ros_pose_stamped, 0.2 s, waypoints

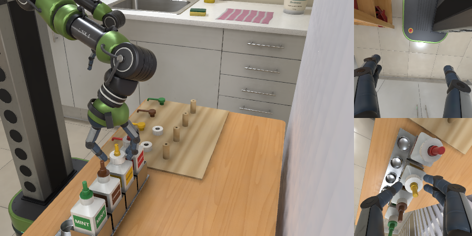R 533 -443 913, 6 4 -100, 86 51 7, 43, tips 0 -31 145, 12 29 146, -12 30 147. L 122 222 820, 0 0 -100, -100 0 0, 126, tips 0 75 145, 12 -74 147, -12 -74 147. Base. Camera 871 -1015 1394, -27 82 -50, 95 31 1
right_pose: {position: {x: 0.5329, y: -0.4431, z: 0.9126}, orientation: {x: 0.493, y: 0.869, z: 0.032, w: 0.015}}
right_gripper: {position: 0.0432}
right_thumb: {thumb_x: 0.0000, thumb_y: -0.0308, thumb_z: 0.1453}
right_index: {index_x: 0.0115, index_y: 0.0294, index_z: 0.1464}
right_middle: {middle_x: -0.0115, middle_y: 0.0296, middle_z: 0.1468}
left_pose: {position: {x: 0.1215, y: 0.2216, z: 0.8199}, orientation: {x: 0.707, y: -0.707, z: -0.001, w: 0.001}}
left_gripper: {position: 0.1261}
left_thumb: {thumb_x: 0.0000, thumb_y: 0.0752, thumb_z: 0.1454}
left_index: {index_x: 0.0115, index_y: -0.0741, index_z: 0.1465}
left_middle: {middle_x: -0.0115, middle_y: -0.0741, middle_z: 0.1465}
base: {forward: 0.0000, left: 0.0000, turn_left: 0.000}

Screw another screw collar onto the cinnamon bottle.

right_pose: {position: {x: 0.5328, y: -0.4435, z: 0.9177}, orientation: {x: 0.380, y: 0.925, z: 0.030, w: 0.012}}
right_gripper: {position: 0.0434}
right_thumb: {thumb_x: 0.0000, thumb_y: -0.0309, thumb_z: 0.1453}
right_index: {index_x: 0.0115, index_y: 0.0296, index_z: 0.1463}
right_middle: {middle_x: -0.0115, middle_y: 0.0289, middle_z: 0.1467}
left_pose: {position: {x: 0.1218, y: 0.2214, z: 0.8199}, orientation: {x: 0.707, y: -0.707, z: -0.001, w: 0.001}}
base: {forward: -0.0002, left: 0.0001, turn_left: 0.000}
